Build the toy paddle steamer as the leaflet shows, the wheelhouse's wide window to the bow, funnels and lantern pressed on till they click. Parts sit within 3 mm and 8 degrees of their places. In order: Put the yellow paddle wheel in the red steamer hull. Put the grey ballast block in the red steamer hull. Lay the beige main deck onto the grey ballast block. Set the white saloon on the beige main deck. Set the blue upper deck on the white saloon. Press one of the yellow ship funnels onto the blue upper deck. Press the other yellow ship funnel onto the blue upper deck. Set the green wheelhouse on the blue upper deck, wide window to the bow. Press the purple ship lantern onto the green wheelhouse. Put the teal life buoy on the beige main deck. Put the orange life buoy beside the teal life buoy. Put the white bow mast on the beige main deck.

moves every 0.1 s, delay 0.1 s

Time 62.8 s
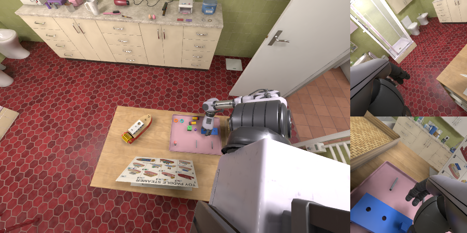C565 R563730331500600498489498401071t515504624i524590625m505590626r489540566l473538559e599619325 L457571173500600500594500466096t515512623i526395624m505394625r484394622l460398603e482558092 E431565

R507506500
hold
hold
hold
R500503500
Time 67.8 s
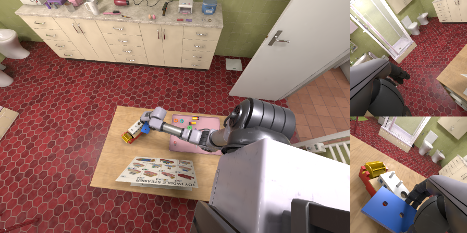C565 R446714334500600499407500537052t515512624i523579625m505579625r488543556l472540551e538653287 L457571173500600500594500466096t515512623i526395624m505394625r484394622l460398603e482558092 E431565

R457502499502519500500
R469503499501513500500
R480504499501508500500
R491503500501504500500
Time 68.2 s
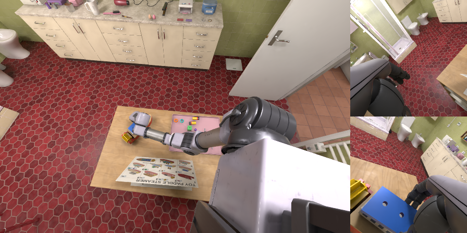C565 R428715334499600500421500561052t515512624i523579625m505579625r488543556l472540551e518649284 L457571173500600500594500466096t515512623i526395624m505394625r484394622l460398603e482558092 E431565

R497502499
hold
R499500500500500500500
hold
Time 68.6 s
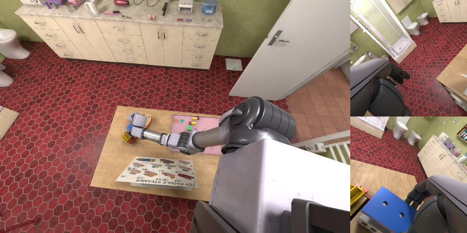C565 R425716334499600501423499564052t515512624i523579625m505579625r488543556l472540551e515647284 L457571173500600500594500466096t515512623i526395624m505394625r484394622l460398603e482558092 E431565

hold
R499501500499500500500
R499503500498500500500
R499505501498500501500
R500508500
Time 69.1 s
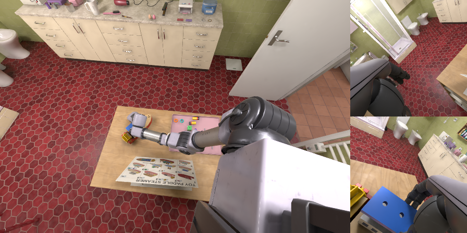C565 R425716334499600499423500564052t515512624i523579625m505579625r488543556l472540551e514647284 L457571173500600500594500466096t515512623i526395624m505394625r484394622l460398603e482558092 E431565

R500511500499500500500
R500514500
R500515500
R500513500
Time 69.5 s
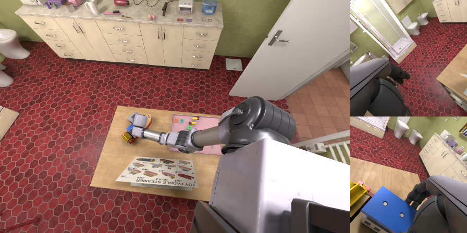C565 R425721334499600498423501564052t515512624i523579625m505579625r488543556l472540551e513646286 L457571173500600500594500466096t515512623i526395624m505394625r484394622l460398603e482558092 E431565

R499508500
R500504500
hold
hold
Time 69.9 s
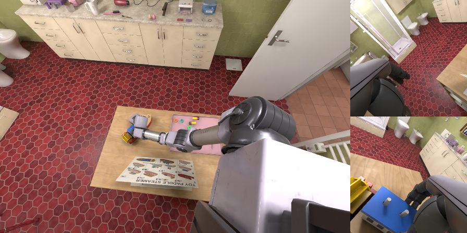C565 R425724334499600498423501564052t515512624i523579625m505579625r488543556l472540551e511646287 L457571173500600500594500466096t515512623i526395624m505394625r484394622l460398603e482558092 E431565

Rt502522497i499489499m500490498
R500499500t499500500i500499500m500499500
Rt500499500i500501500m500501500
hold
Rt500501500i500501500m500501500
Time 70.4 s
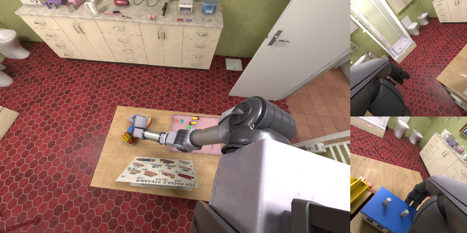C565 R425724334499600498423501564055t515509625i523580625m505580625r488543556l472540551e511646286 L457571173500600500594500466096t515512623i526395624m505394625r484394622l460398603e482558092 E431565

Rt501500500i500501500m500501500
Rt500496500i500505500m500505500
Rt500493500i501508500m500508500r500498504l500499504
R500498500t500494500i501507500m500508500r500499505l501497505
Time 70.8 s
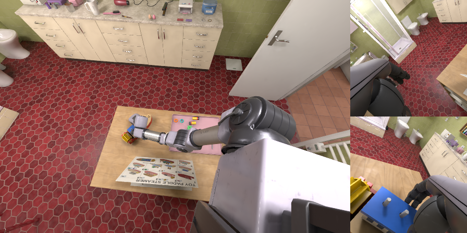C565 R425724334499600498423501564062t515507625i524584626m505584625r488543556l472540551e511646286 L457571173500600500594500466096t515512623i526395624m505394625r484394622l460398603e482558092 E431565

R501494500t500498500i500503500m500503500r500499505l501498506
R505489501500502500500t500501500r500499505l500499504
R510486501500506500500t500502500r500499505l500500503
R518485502500512500500r500499504l500500502
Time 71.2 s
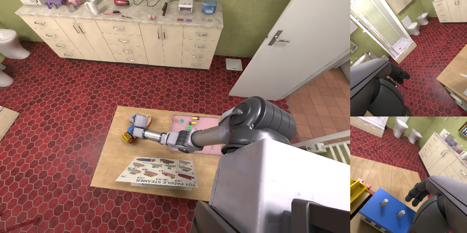C565 R426721335499600498425501566070t515504625i524589626m505589625r489541563l473538558e513647286 L457571173500600500594500466096t515512623i526395624m505394625r484394622l460398603e482558092 E431565

R526485503500517500500
R535490504500521499500
R541495504500525499500
R543501503500527499500
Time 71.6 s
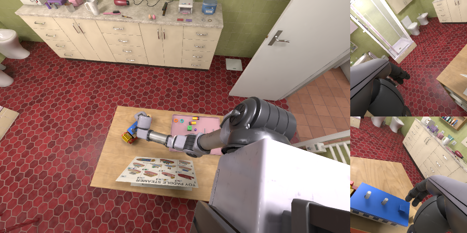C565 R438716336498600498444501583069t515505625i524589626m505589625r489540566l473538559e522650282 L457571173500600500594500466096t515512623i526395624m505394625r484394622l460398603e482558092 E431565

R545504504500528499500
R544505504500528499500
R545506505500528499500
R545507504500528499500
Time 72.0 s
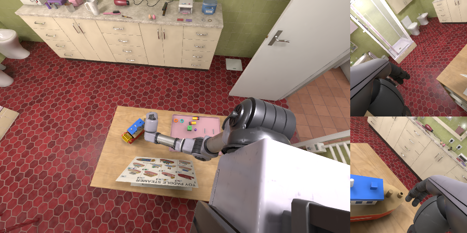C565 R456717338498600498481501598069t515505625i524589626m505589625r489540566l473538559e533653278 L457571173500600500594500466096t515512623i526395624m505394625r484394622l460398603e482558092 E431565

R545507505500528499500
R545506505500529499500
R545506505500528499500
R545507504500528499500
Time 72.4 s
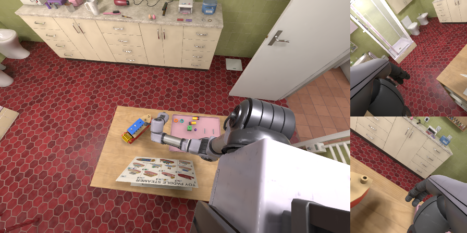C565 R475719340498600499521502598069t515505625i524589626m505589625r489540566l473538559e541654278 L457571173500600500594500466096t515512623i526395624m505394625r484394622l460398603e482558092 E431565

R545508504500528499500
R543508504500528499500
R545509504499528498500
R545509505499528498500
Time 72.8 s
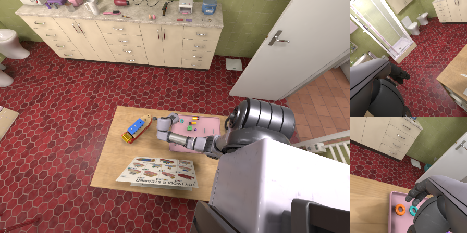C565 R493722342498600500558502582069t515505625i524589626m505589625r489540566l473538559e547654280 L457571173500600500594500466096t515512623i526395624m505394625r484394622l460398603e482558092 E431565

R545509505499528499500
R545509505500529499500
R545510505500528499500
R544511505499528499500
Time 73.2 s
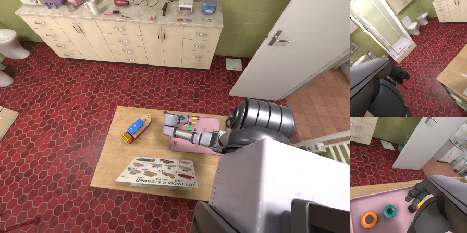C565 R512726345498600500586501552069t515505625i524589626m505589625r489540566l473538559e555653287 L457571173500600500594500466096t515512623i526395624m505394625r484394622l460398603e482558092 E431565

R543512504499527499500
R537511504500523499500
R532510503500519499500
R523508502499514499500
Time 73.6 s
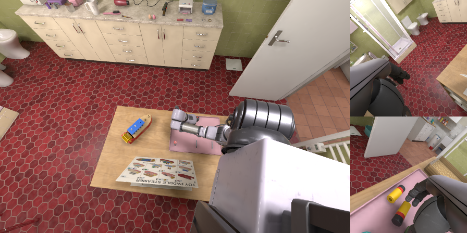C565 R529731346499600501598501518069t515505625i524589626m505589625r489540566l473538559e562651294 L457571173500600500594500466096t515512623i526395624m505394625r484394622l460398603e482558092 E431565

R514506502499509500500
R506503501500504500500
hold
hold
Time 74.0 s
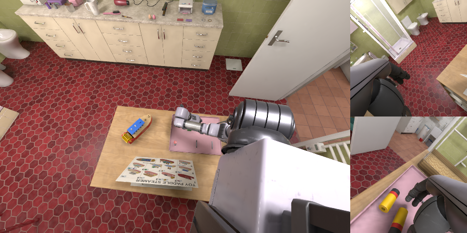C565 R534733347500600500600500507069t515505625i524589626m505589625r489540566l473538559e565650298 L457571173500600500594500466096t515512623i526395624m505394625r484394622l460398603e482558092 E431565

hold
R499503500
R499507500
R499512500
R499514500
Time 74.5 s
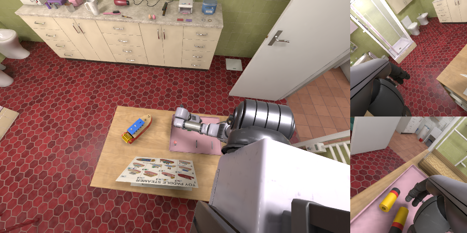C565 R534734347500600500600500507069t515505625i524589626m505589625r489540566l473538559e564650298 L457571173500600500594500466096t515512623i526395624m505394625r484394622l460398603e482558092 E431565

R499513500
R500510500
hold
hold
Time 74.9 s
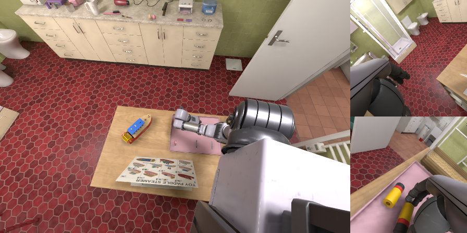C565 R534740347500600500600500507069t515505625i524589626m505589625r489540566l473538559e560651297 L457571173500600500594500466096t515512623i526395624m505394625r484394622l460398603e482558092 E431565

R500500500
hold
Rt500501500i500499500m500498500
Rt500504500i500496500m500495500
Ri500496500m500495500
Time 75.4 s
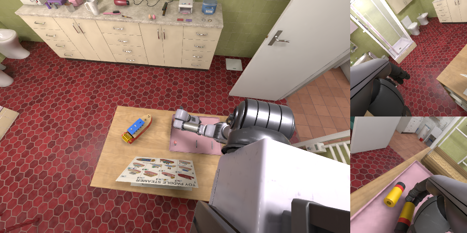C565 R534740347500600500600500507067t515505625i524588626m505587625r489540566l473538559e560651297 L457571173500600500594500466096t515512623i526395624m505394625r484394622l460398603e482558092 E431565

Rt500504500i500495500m500495500
Rt500504500i500495500m500495500
Rt500504500i500495500m500495500
Rt500504500i500495500m500495500
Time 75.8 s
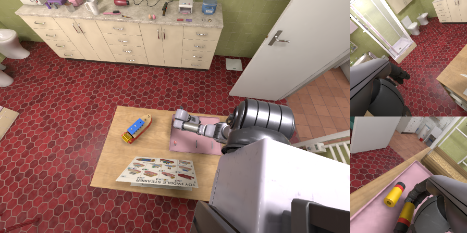C565 R534740347500600500600500507056t515510625i524582626m505581625r489540566l473538559e560651297 L457571173500600500594500466096t515512623i526395624m505394625r484394622l460398603e482558092 E431565

Rt500499500i500495500m500498500
Rt500506499i500497499m500497499
Rt501522497i499491499m500490498r500500498l500500498
Rt503537491i499485497m500484495r500500497
Rt503540489i499481496m500481494r500500497l500500497
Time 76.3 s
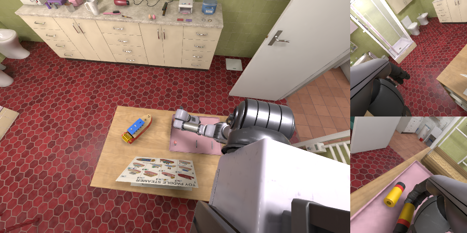C565 R534740347500600500600500507052t515512624i523579625m505578625r489540565l473538559e560651297 L457571173500600500594500466096t515512623i526395624m505394625r484394622l460398603e482558092 E431565

R500499500t504541488i498478495m500479493r500500497
R500495500m500478493r500500497l500500498
R500489499r500500497l500500498
R497479495r500500497l500500498
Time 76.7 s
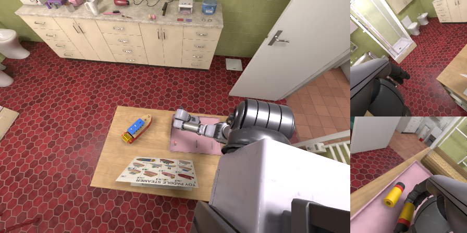C565 R534739347500600500600500507050t515514624i523578625m505578625r489540561l473538556e561651297 L457571173500600500594500466096t515512623i526395624m505394625r484394622l460398603e482558092 E431565

R494469490
R489464479i498479496r500501497l500501498
R484467470
R479483461
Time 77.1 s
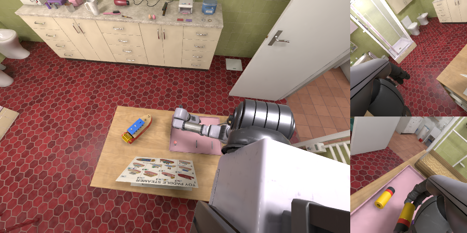C565 R532727343500600501600500507050t515513624i523578625m505578625r488541558l473538554e567650295 L457571173500600500594500466096t515512623i526395624m505394625r484394622l460398603e482558092 E431565

R478502460r500501499l500501498
R481518464
R486525474
R492522485
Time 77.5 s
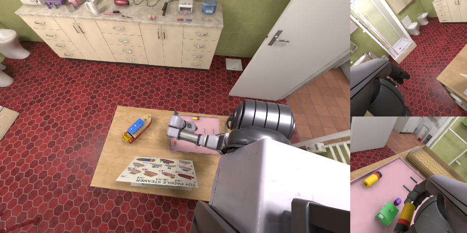C565 R524726327500600500600500507049t515513624i523578625m505578625r488542556l472539551e562653282 L456571173500600500594500466096t515512623i526395624m505394625r484394622l460398603e482558092 E431565

R496515494
R499508499
R500502500
hold
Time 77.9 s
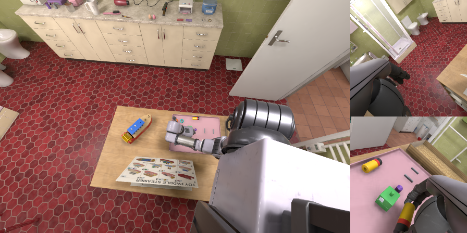C565 R522733323500600500600500507049t515513624i523578625m505578625r488542556l472539551e557654279 L457571173500600500594500466096t515512623i526395624m505394625r484394622l460398603e482558092 E431565

hold
R500504500
R501509501
R501514501499500501500
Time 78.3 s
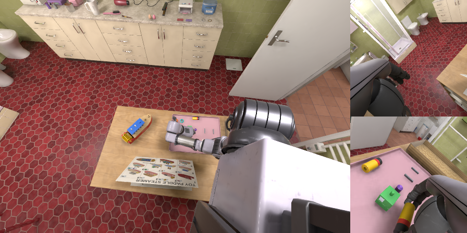C565 R522734323500600500600500507049t515513624i523578625m505578625r488542556l472539551e557654279 L457571173500600500594500466096t515512623i526395624m505394625r484394622l460398603e482558092 E431565

R502515500
R501511500
R500507500
hold
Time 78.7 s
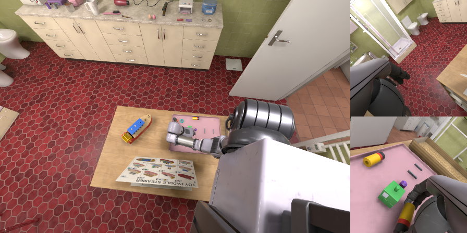C565 R522739323499600499600501507049t515513624i523578625m505578625r488542556l472539551e555654279 L457571173500600500594500466096t515512623i526395624m505394625r484394622l460398603e482558092 E431565

hold
hold
Rt503522497i499489499m500489498
R500499500t500501500i500499500m500499500
Rt500499500i500501500m500501500
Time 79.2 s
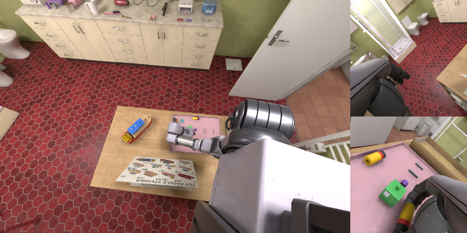C565 R522740323499600499600501507051t515513624i523579626m505578625r488542556l472539551e555654280 L457571173500600500594500466096t515512623i526395624m505394625r484394622l460398603e482558092 E431565

hold
Rt500501500i500501500m500501500
Rt500500499i500501500m500501500
Rt500496500i500505500m500505500
Rt500493500i501507500m500508500r500499505l500499504
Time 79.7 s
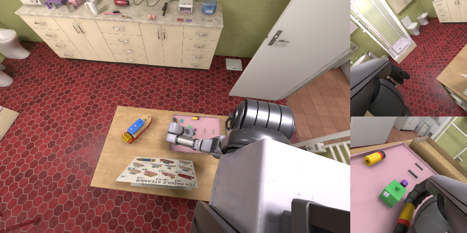C565 R522740323499600499600501507055t515511624i524581626m505580625r488542556l472539551e555654280 L457571173500600500594500466096t515512623i526395624m505394625r484394622l460398603e482558092 E431565

R500497500t500496500m500505500
R500494500500499500500t501500500i500501500m500501500r500499505l500499505
R500488500499496499500t500502500r500499505l500499505
R499483500498493498500t500502500r500499505
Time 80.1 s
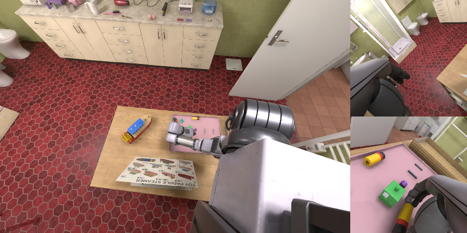C565 R522738323499600499600501507066t515506624i524587626m505587625r489541561l473538555e556654279 L457571173500600500594500466096t515512623i526395624m505394625r484394622l460398603e482558092 E431565

R497481500497488496500
R497483500496482495500l500500501
R495485500495477494500
R495488500494475493500
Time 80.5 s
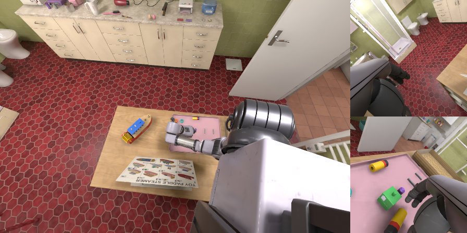C565 R521731323504600495597497524063t515508624i524586626m505586626r489540566l473538559e557654277 L457571173500600500594500466096t515512623i526395624m505394625r484394622l460398603e482558092 E431565

R494491501494474492500
R495495500494475492500
R495498500494475493500
R495501500494474493500
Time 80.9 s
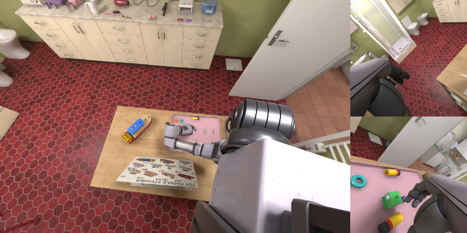C565 R520727323518598491581491558063t515508624i524586626m505586626r489540566l473538559e556653273 L457571173500600500594500466096t515512623i526395624m505394625r484394622l460398603e482558092 E431565

R495504499494474493500
R495506499494474493500
R495507499494474493500
R495507499494474493500
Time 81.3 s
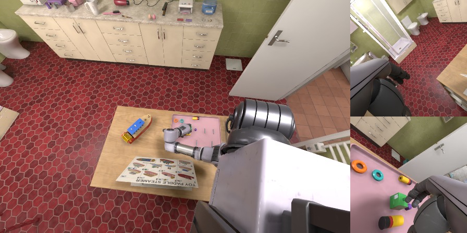C565 R518728323532594491553490584063t515508624i524586626m505586626r489540566l473538559e555653269 L457571173500600500594500466096t515512623i526395624m505394625r484394622l460398603e482558092 E431565

R495508499493474493500
R495508499494475493500
R496508499494477493500
R496507498495480495500
